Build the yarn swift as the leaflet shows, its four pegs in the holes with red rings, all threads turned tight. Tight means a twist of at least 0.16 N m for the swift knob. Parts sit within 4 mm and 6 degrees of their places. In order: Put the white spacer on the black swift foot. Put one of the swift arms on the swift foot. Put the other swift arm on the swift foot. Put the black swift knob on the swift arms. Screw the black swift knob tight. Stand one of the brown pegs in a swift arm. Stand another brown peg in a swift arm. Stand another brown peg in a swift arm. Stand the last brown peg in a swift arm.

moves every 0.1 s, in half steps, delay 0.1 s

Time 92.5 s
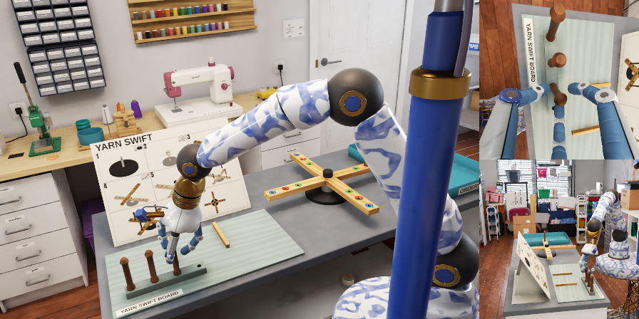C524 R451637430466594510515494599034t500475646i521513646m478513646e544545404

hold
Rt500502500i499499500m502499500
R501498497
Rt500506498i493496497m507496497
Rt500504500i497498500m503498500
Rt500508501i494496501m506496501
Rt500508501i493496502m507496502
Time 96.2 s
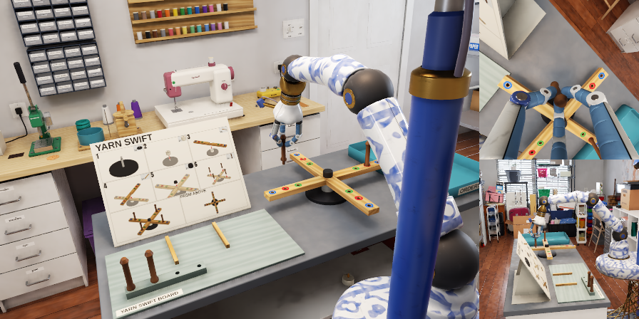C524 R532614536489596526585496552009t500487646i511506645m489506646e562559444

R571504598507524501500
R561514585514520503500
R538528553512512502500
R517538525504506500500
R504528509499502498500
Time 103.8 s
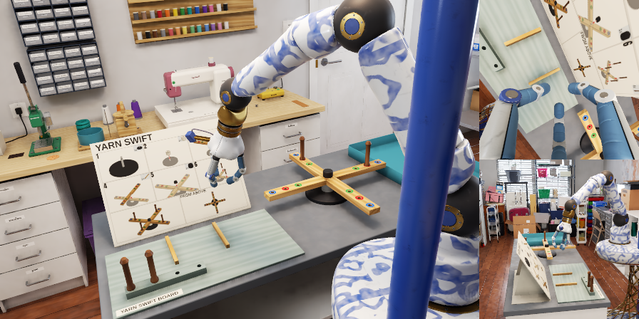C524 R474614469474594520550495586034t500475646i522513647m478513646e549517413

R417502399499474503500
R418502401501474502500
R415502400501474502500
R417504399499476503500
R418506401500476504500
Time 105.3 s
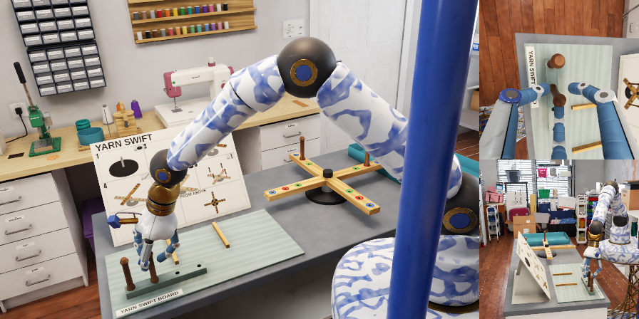C524 R437637425465593509515496599034t500475646i522513647m478513646e525532405

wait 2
R504498498t500502500i497498500m501499500
R506498498500498500500t500501500i497498499
Rt500506498i492495497m507496498
Rt500504500i497498500m503499500
Rt500508501i493496501m507496501
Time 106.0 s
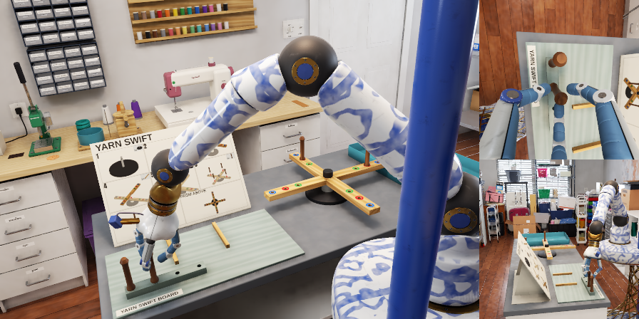C524 R438637425465593509514496599025t500478645i517510645m481511645e526531405

Rt500503501i500500501m502499501
Rt500505498i493496497m507496497
Rt500502500i498499500m501499500
Rt500504501i497498501m503498501
hold
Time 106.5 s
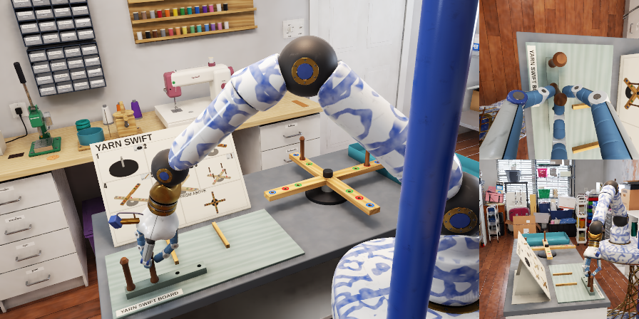C524 R438637425465593509514496599014t500485646i512507646m487508645e526531405

Rt500503500m503498500
Rt500504498i494497497m505497497
Rt500508495i489494493m510494494
R500496500t500508495i488493492m510494493
R500474500i490494494m509495495
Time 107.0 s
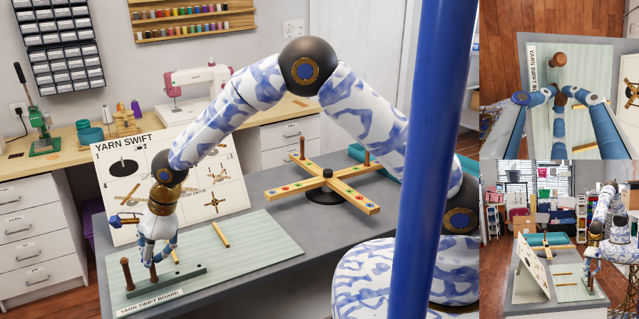C524 R438637425465593509514496599010t500487646i511506646m488507646e526531405

R504448500500502500500t500510495i488493493m512493493
R526424510500508500500t500511495i487492492m513493492
R553414523500514500500t500511494i486492491m514492491
R586438537497522499500
R610470548497528499500
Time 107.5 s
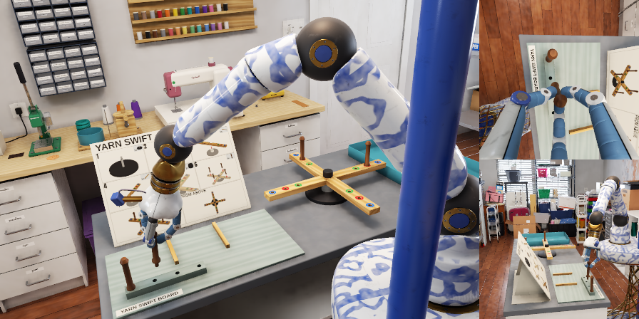C524 R446620428465593511521496598009t500487646i510506645m489507645e539520403

R622490554498532496500
R625496552498532496500
R625496552497532497500
R626496554497534497500
R626496554498534496500
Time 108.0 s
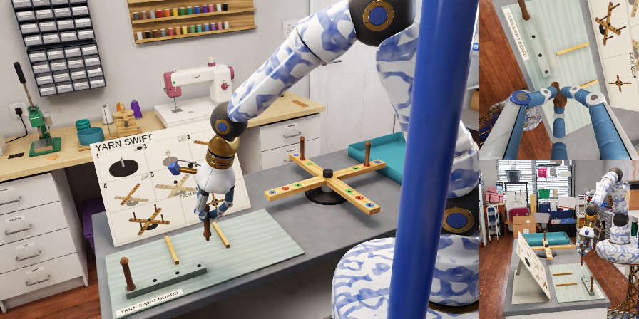C524 R478617442470594518548498588009t500487646i510506645m489507645e558510400

R623496553498534496500
R623496553498532496500
R624496555498532496500
R626496554498534496500
R623496553497534497500
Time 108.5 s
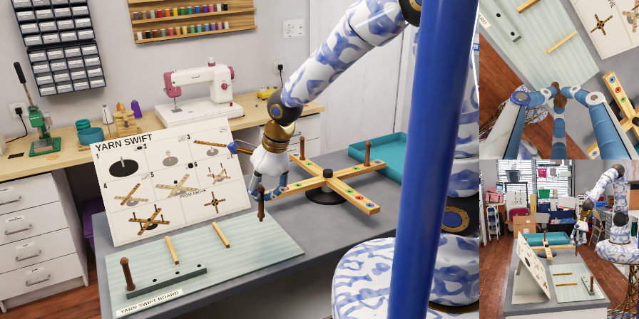C524 R511616457478594524571499570009t500487646i510506645m489507645e574506397

R623496553497532497500
R622496556498532496500i487491492
R624496555498534494500
R624496555498534496500
R624496555498532496500
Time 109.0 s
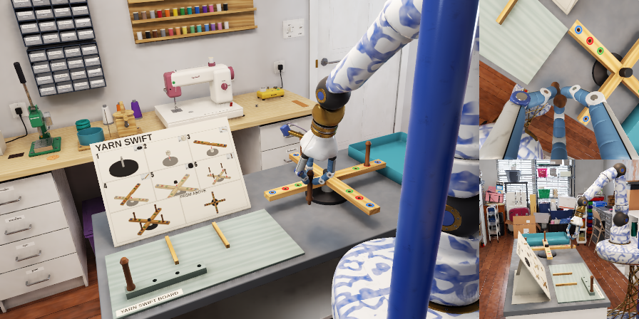C524 R544615471487596527589499546009t500487646i510505645m489507645e581506395

R622498554498532496500
R616504552498532496500
R603512547498528496500
R568530531500518496500
R533540516501510497500
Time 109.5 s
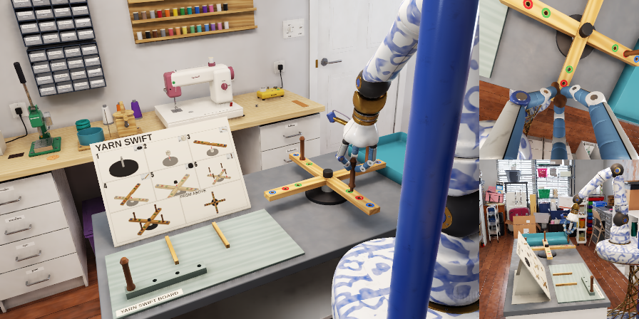C524 R574616484496596527598498521009t500487646i510505645m489507645e580507403

R511528506i487492492m513491492
R505510502
R502502499
hold
hold
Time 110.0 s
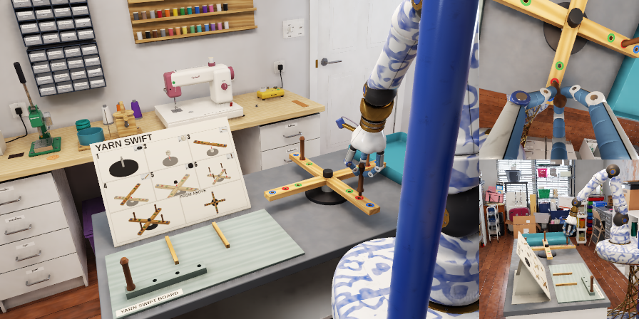C524 R576621485497596528598497518009t500487646i510505645m488506645e578507406

R500506504
R501514508498500501500
R501520508
R502522504
R500522500
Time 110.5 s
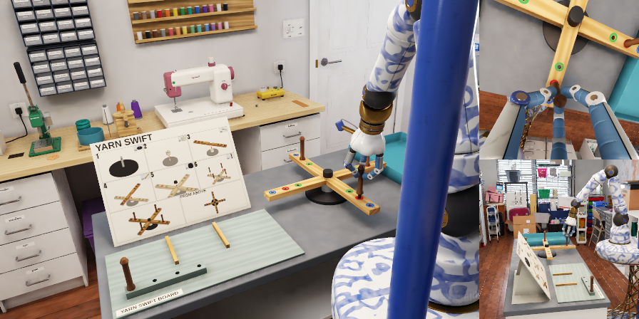C524 R576625486497596527598498518009t500487646i510505645m488506645e576509410

R499520498
R500512500
hold
hold
hold
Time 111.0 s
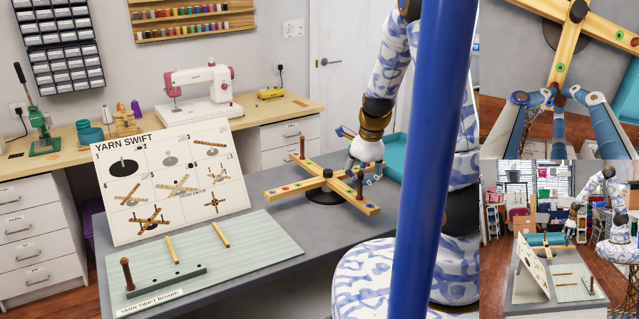C524 R576628486497596527598498518009t500487646i510505645m488506645e575509412

Rt500506497i494496496m507496496
R500498500t500501500i499500500m501500500
R500496500t500499500i501500500m499500500
Rt500498500i501501500m499501500
R500496500t500498499i502501499m498501499
Rt500497500i502501500m498501500
R500496500t500491500i509505500m492505500
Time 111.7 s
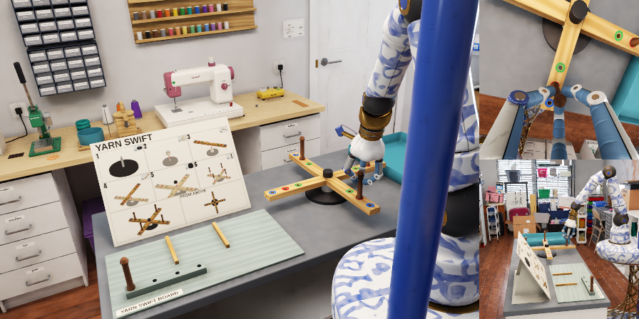C524 R576627486497596527598498518014t500484646i512507645m486508645e576509411

R500496500i509505501m493504501
R500490500m494504501
R500480500t500497501m497502501
R500462500
R495450498498498501500i501501500
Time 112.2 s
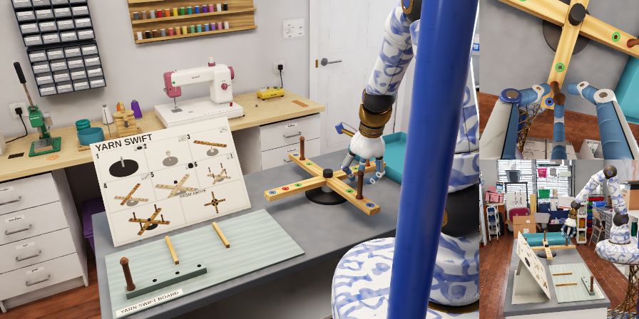C524 R576624486497596527598498518032t500475646i521512646m479512646e577508408

R469446485499490503500
R437452471501480502500
R407470457503472501500
R392490451503466501500
R384500450501464502500m499500500
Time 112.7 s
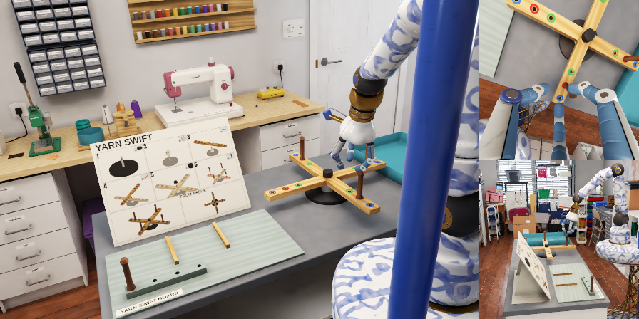C524 R558613478491596527593498537034t500475647i522513646m479512646e582506396

R384502448501464502500
R384502448501464502500
R384502448501462502500
R382502449501462502500
R382502449502464504500
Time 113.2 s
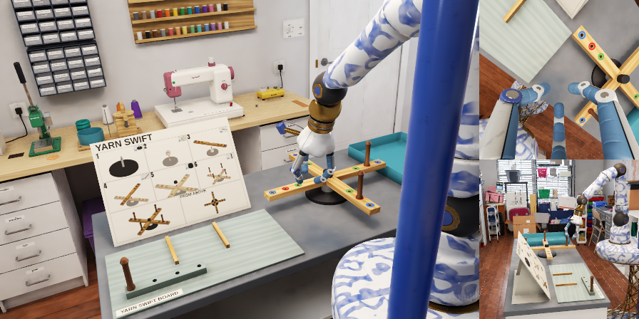C524 R529613466483596524577498563034t500475647i522513646m478512647e578506396

R382502449502464504500
R382502449502466504500
R382502449502468504500
R382502449500472504500
R382502449500474504500
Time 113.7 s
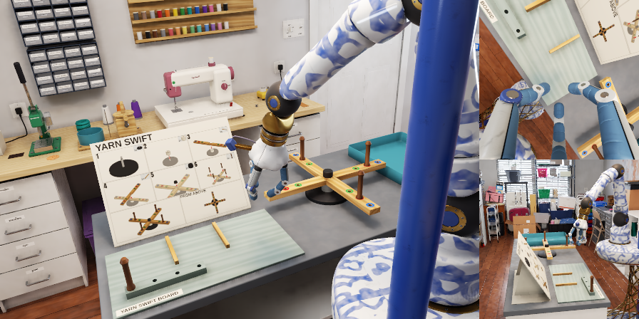C524 R498613452475595520555497584034t500475647i522513646m478512647e566508399

R380504450500476504500e433520507
R380504450502478504500e430524504
R379504448502480504500
R380504450500480504500
R380504450500480504500
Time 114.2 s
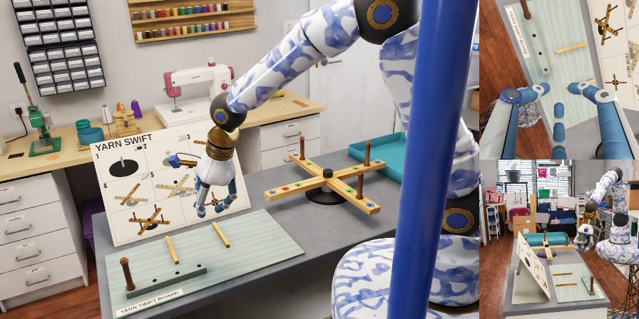C524 R466614437470594514537498593034t500475647i522513646m478512647e548515401

R380504450502480504500
R381504447502480504500
R382510449500480504500
R391518454500480504500
R418540468500486504500
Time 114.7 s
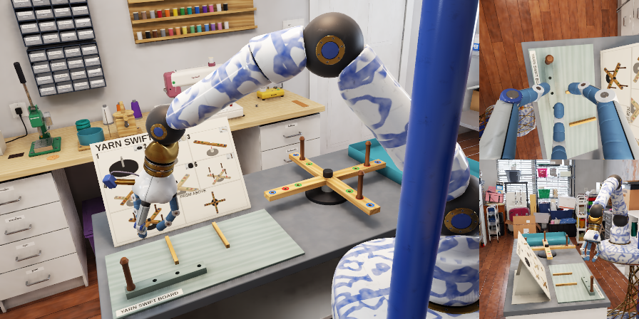C524 R432616422466594508518498598034t500475647i522513646m478512647e528528401

R450562480502492504500
R477570492
R493568499
R501560502
R503550501
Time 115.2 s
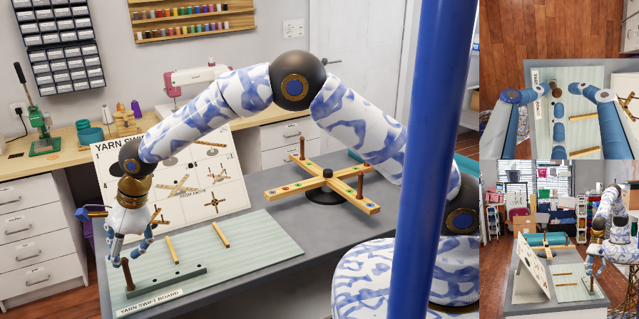C524 R425632420465593508515497599034t500475647i522513646m478512647e519537401

R501528502
hold
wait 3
Rt500503499i498499500m502499500
R502500499m503499499
Rt500507497i493496497m508496497
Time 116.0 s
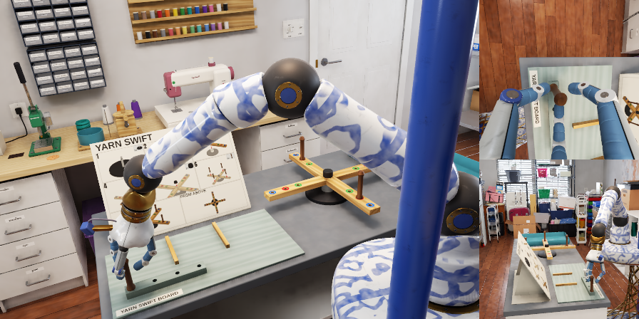C524 R425637420464593508515497599032t500476647i521512646m479512646e518539401

Rt500499500i501500500m501500500
Rt500503499i495497498m505497498
Rt500498502i501501502m498501502
Rt500502500i498499500m502499500
Rt500506498i492496497m508495497
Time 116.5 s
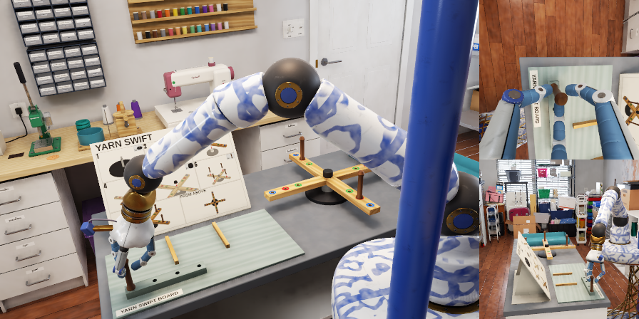C524 R425637420464593508515497599025t500479646i518510646m482510646e518539401

Rt500501500i499499500m501499500
Rt500504499i495497498m505497498
Rt500500502i501501503m499501503
Rt500502501i499500502m501500502
Rt500502501i500500502m501500502
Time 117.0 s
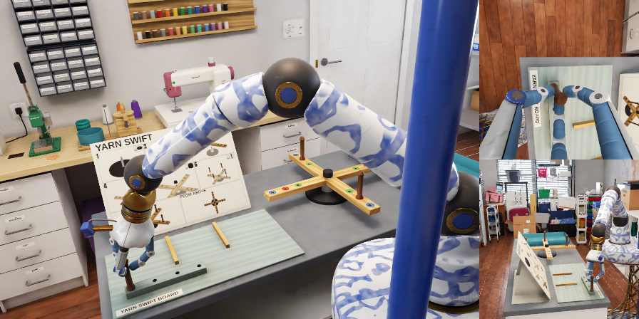C524 R425637420464593508515497599016t500483646i514508646m487508646e518539401

Rt500504500i497498500m503498500
Rt500502500i498499500m501499500
Rt500504498i493496497m507496497
Rt500509496i488493493m512493493
Rt500512494i485491490m516490490
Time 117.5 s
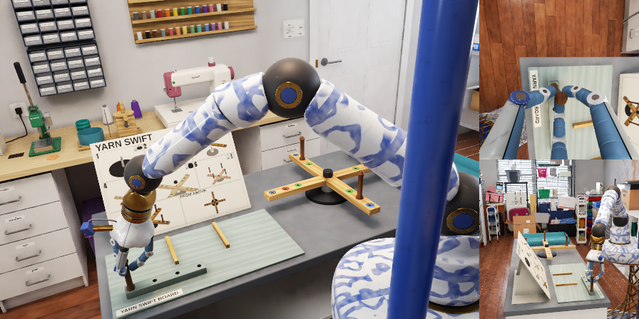C524 R425637420464593508515497599010t500486646i511507646m489506646e518539401

R500496500
R500474500i487492492m514492491
R503448503
R521424517498504501500
R541414534497510499500
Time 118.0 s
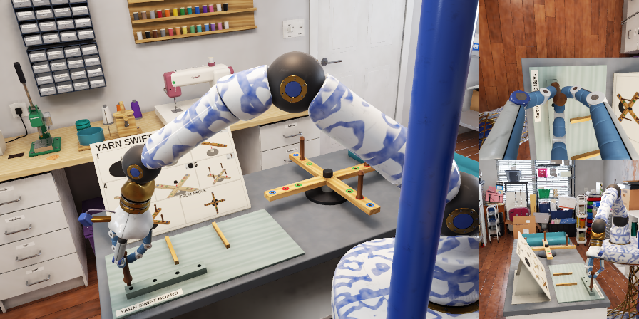C524 R427627421464593508516498599009t500487646i511506645m490506646e522534401

R569438557499518498500
R587470575499524498500
R598488586498526496500
R601494587498526496500
R600494585498526496500
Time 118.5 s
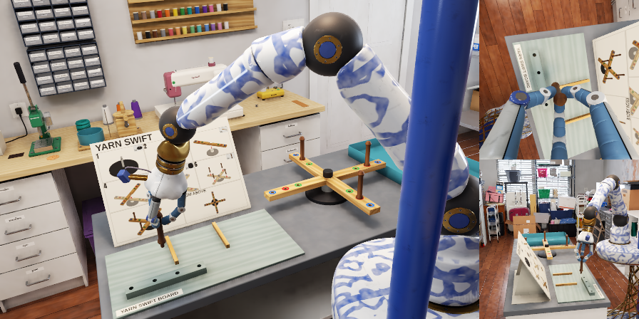C524 R452618443468594514538499593009t500487646i511506645m490506646e538521405

R600494585498526496500
R600494585498528496500
R600496585498528496500t500511494m513491491
R598496586498526496500
R598494586498526496500
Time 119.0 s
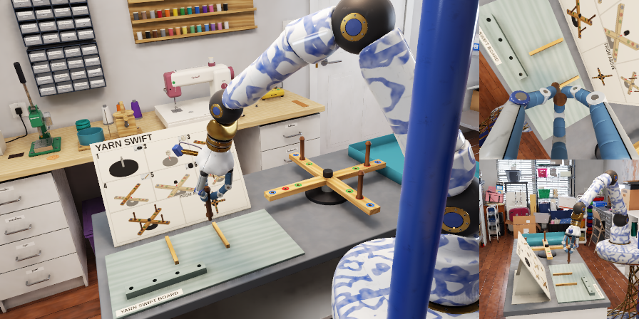C524 R477616464473594519557499582009t500487646i511506645m490506645e550516409

R599494583498526496500
R598494584498526496500
R598494586498526496500
R598494586499528498500
R598494586499526498500
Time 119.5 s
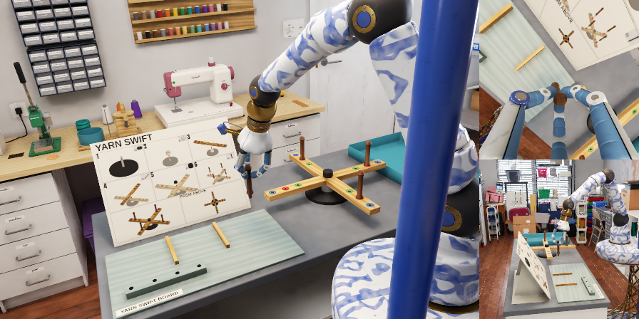C524 R504615487481595523575499566009t500487646i511506645m490506645e557514414

R598496584498526496500
R591502580498524496500
R580512570499522498500
R552528545501514497500
R522538521502506499500
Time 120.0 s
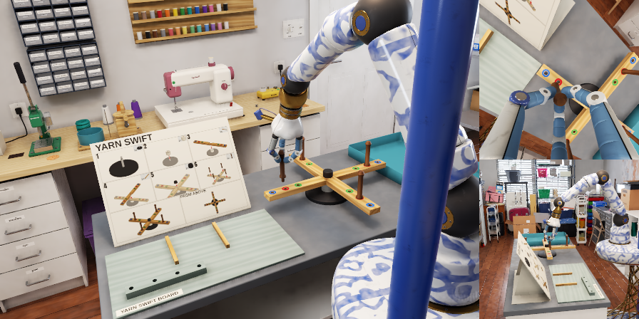C524 R526618506487596525587499550009t500487646i511506645m490506645e560517423

R505528507502502499500
hold
hold
Ri488492493m512490492
hold
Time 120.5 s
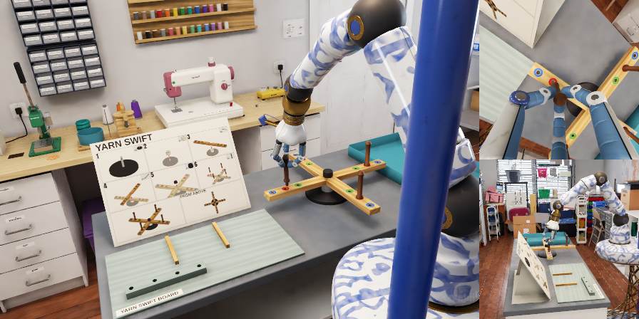C524 R526621507488596526587498549009t500487646i511506645m490506645e559518425

R497504499501500502500
R495510498502500504500
R496516500
R498516501501500502500
R500518500
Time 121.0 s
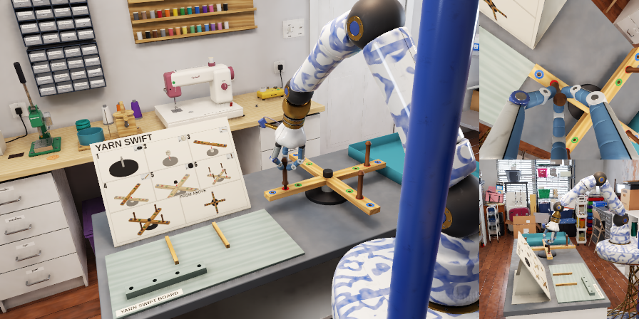C524 R526624507486595526587499549009t500486646i510506645m490506646e558519426

R500516500
R500516500
R501514502
R501508502
hold
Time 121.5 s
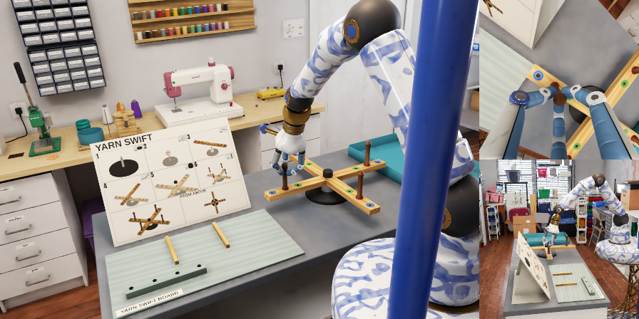C524 R526628507486595526587500549009t500486646i510506645m490506646e558520428

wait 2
Rt500509495i491494495m510493494
R500498500t500503498i497498498m503498498
R500496500t500499500i501500500m499500500
Rt500499500i501501500m499501500
R500496500t500498500i501501500m499501500
Rt500498500i502501500m498501500
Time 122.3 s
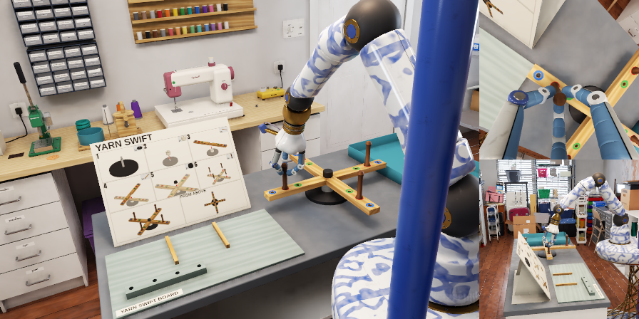C524 R526627507486595526587500549013t500484646i512507646m488507646e558520427

R500496500t500494500i505503500m494503500
R500496500t500492500i508505500m491505500
R500490500t500493501i508504501
R500480500t500498501i504502501m497502501
R500466500t500495501i506503501m495504501
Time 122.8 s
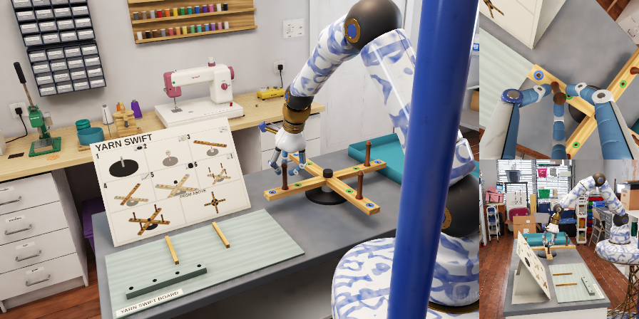C524 R525626507486595527587500549030t500476646i520511646m480511646e558519426

R501452497t500497500i503502500m497502500
R507432486t500491500i508505500m492505500
R513418470t500488500i511506500m489506500
R528422444t500484500i514508500m485508500
R538434422502500499500t500485500i514508500m486508500
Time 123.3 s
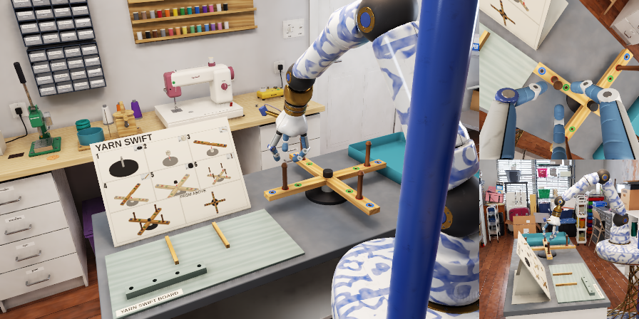C524 R528609503486595527587499549052t500465647i529517647m471517647e565512415

R542444416503500501500
R538452422
R529464442
R520476461499500498500
R509488481
